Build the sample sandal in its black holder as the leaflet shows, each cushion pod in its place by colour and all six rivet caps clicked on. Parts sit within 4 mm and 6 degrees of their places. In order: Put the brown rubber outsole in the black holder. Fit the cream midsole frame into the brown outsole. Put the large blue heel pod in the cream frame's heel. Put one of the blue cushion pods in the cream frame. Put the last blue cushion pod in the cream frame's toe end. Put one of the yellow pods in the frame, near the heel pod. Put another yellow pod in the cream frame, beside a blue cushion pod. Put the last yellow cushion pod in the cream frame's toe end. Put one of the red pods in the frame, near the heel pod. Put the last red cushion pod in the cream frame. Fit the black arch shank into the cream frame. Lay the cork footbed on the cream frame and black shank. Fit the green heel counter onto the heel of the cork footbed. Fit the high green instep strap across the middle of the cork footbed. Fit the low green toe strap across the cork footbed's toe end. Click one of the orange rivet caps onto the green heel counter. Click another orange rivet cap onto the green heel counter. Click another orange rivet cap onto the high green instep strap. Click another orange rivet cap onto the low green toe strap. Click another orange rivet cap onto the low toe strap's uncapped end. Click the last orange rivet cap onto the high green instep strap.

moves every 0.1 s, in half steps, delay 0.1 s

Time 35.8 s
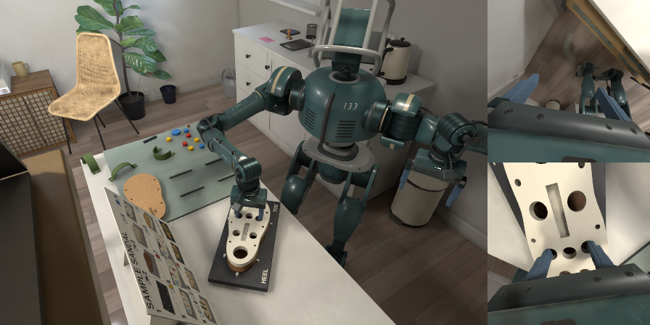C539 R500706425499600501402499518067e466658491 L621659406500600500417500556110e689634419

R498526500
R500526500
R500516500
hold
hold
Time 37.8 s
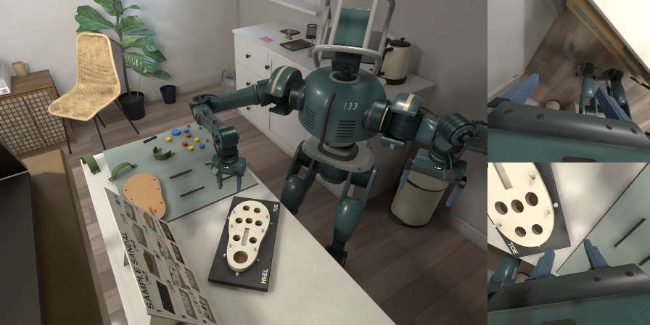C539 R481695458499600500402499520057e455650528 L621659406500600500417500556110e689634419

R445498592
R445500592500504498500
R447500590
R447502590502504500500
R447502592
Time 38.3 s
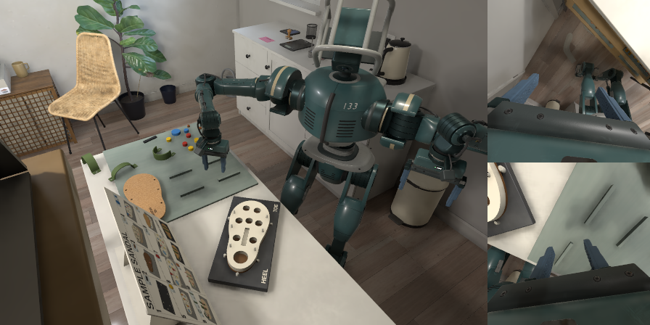C539 R464695486500600500403500524057e460641558 L621659406500600500417500556110e689634419

R447502592500504500500
R445504592
R445504592500504500500e551462568
R447504592
R447506590500504500500
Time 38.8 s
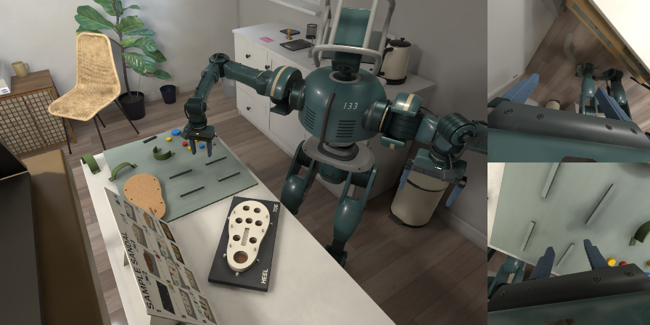C539 R450695509500600499404500526057e474629580 L621659406500600500417500556110e689634419

R447508592502504500500
R445508592
R445508592500502500500
R447508592500504500500
R447510590
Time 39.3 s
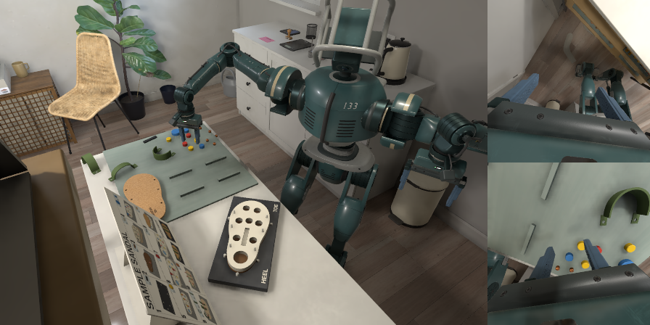C539 R434698537500600500405501530057e484623588 L621659406500600500417500556110e689634419

R447512590502504502500e514502511
R447512590
R447514590500504500500
R447516590
R448520586
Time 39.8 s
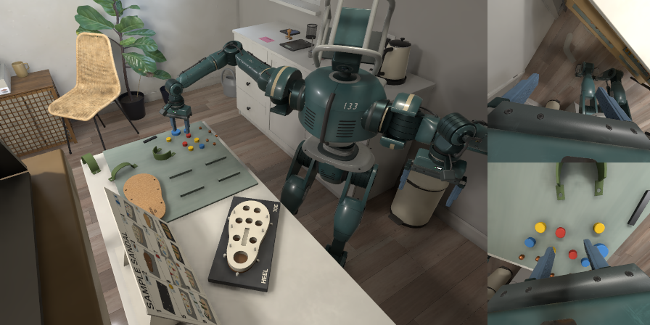C539 R421702559501600499405501532057e485624589 L621659406500600500417500556110e689634419

R453524579
R462526562
R474526542502502502500
R486520524
R494510509
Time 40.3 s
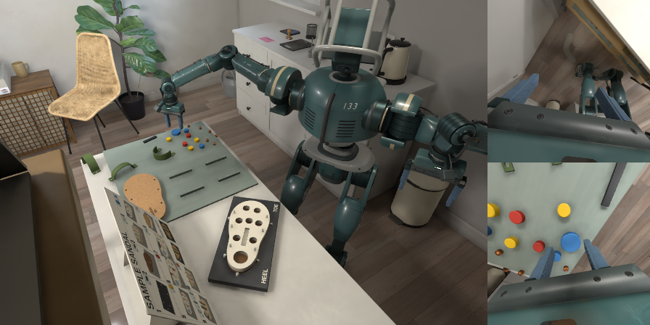C539 R411708574500600500406500533057e481627587 L621659406500600500417500556110e689634419

hold
hold
hold
R500512500
R500526498
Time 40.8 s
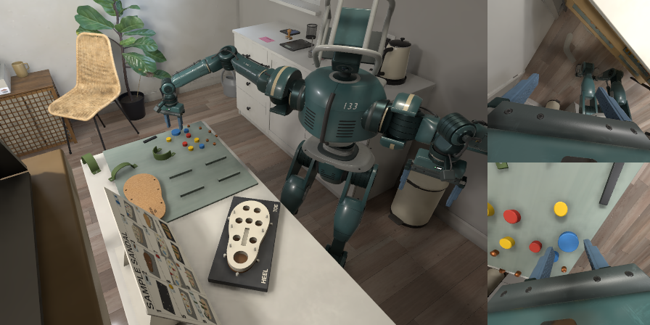C539 R411709574500600500406500533057e481627586 L621659406500600500417500556110e689634419

R500528498
R500522500
hold
hold
R500500500
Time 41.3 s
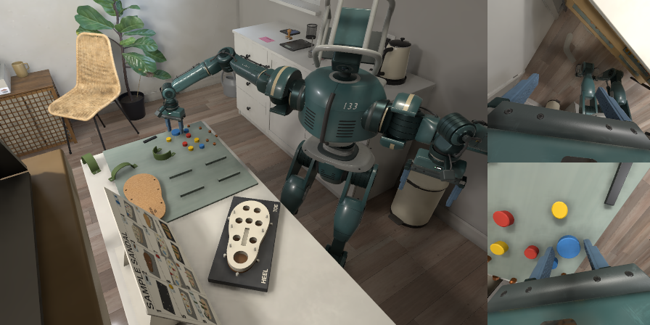C539 R411714574500600500406500533057e479629585 L621659406500600500417500556110e689634419

R500500500500500500478
hold
hold
hold
hold
hold
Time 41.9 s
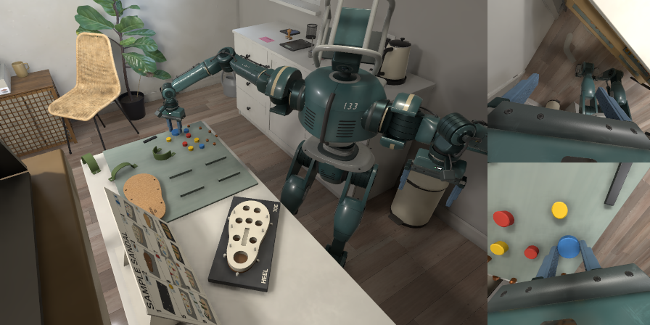C539 R411714574500600500406500533039e479629585 L621659406500600500417500556110e689634419

hold
hold
R500490500
R503480496
R509474483
R514472466
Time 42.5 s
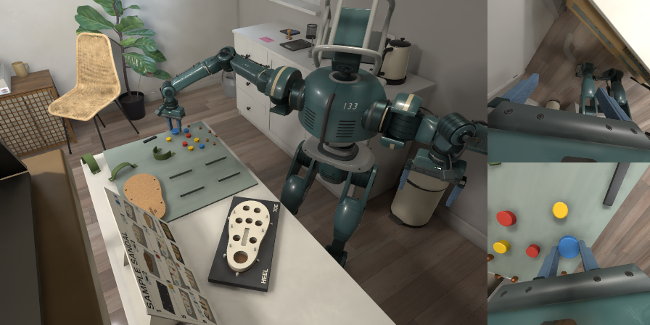C539 R412710572499600500406500533038e481627586 L621659406500600500417500556110e689634419

R524470443
R535472421
R540476412500498498500e507498505
R541480408e500500500
R541482406498498500500e493502495
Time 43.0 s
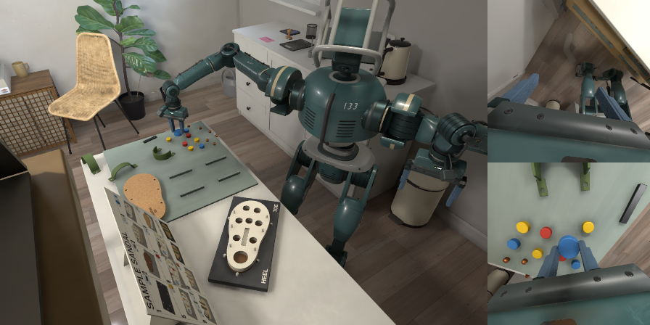C539 R421703552500600501405499532038e483625588 L621659406500600500417500556110e689634419

R542484404
R542484404498498500500
R541486406500496498500
R542488404
R544488404500498500500
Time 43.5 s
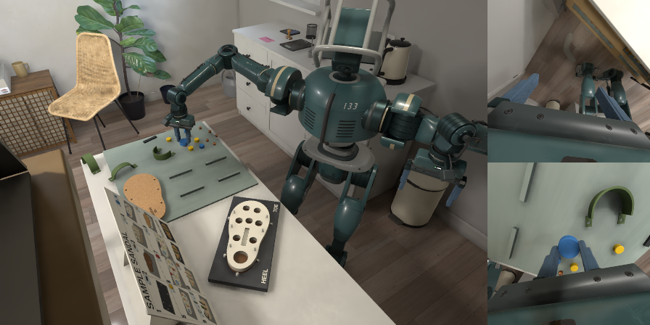C539 R433699525500600501405500530038e478627583 L621659406500600500417500556110e689634419

R543488406498496500500
R542490404
R542490404500498500500
R542490404500496500500
R542492404
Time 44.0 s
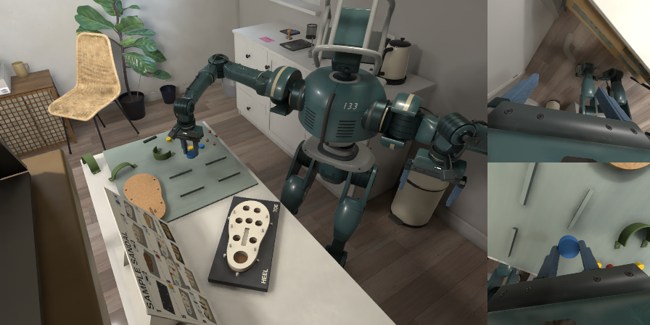C539 R445696499500600500404500527038e466635571 L621659406500600500417500556110e689634419

R542492404
R542492404500498500500
R542494404500496500500e465532410
R542494404498496500500e472524408
R541494406498496500500
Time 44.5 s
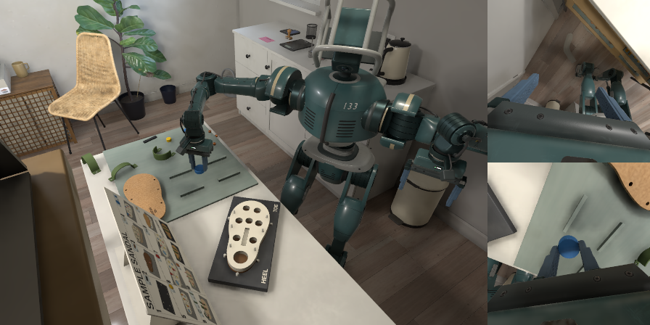C539 R456694475500600500403500525038e456644547 L621659406500600500417500556110e689634419

R543496406
R544496404500498500500
R542496404500496500500
R542498404
R544500404500498500500
